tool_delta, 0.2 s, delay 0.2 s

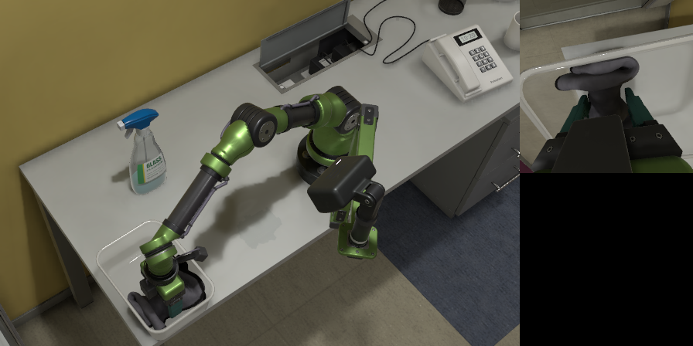R -129 1369 643, 0 100 0, -63 0 77, 66. Camera 1404, 5 81 59, 100 -6 0

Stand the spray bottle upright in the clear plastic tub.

R498503429
